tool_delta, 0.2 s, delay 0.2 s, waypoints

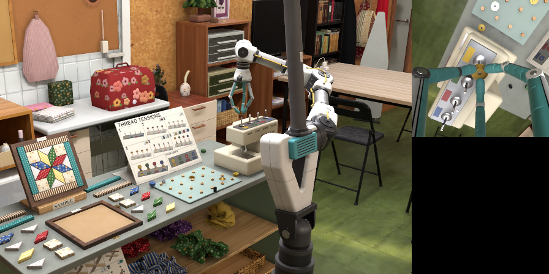R 173 653 2305, 0 100 0, -72 0 70, 16, tips 0 -14 198, 12 7 199, -14 8 199. Base. Camera 1717, 0 32 95, 100 -1 0

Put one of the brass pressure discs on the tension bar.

R500500516500500500485t500508497i488494495m513493495 B500500500
